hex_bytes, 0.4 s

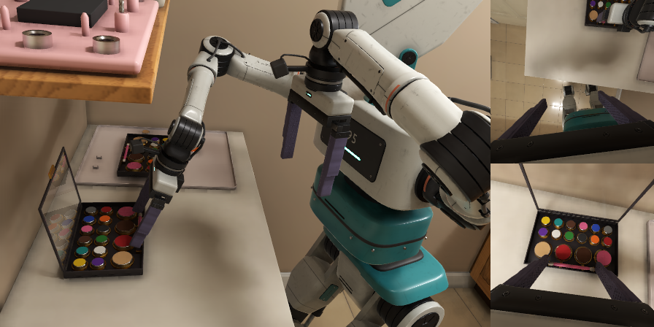R -181 637 803, -38 92 -7, -18 0 98, 117. L 158 390 699, 0 100 0, -40 0 92, 128. Base. Camera 683, 6 49 87, 99 -11 0

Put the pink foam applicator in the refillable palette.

7D981087780080080020B800800800800800800000800800800
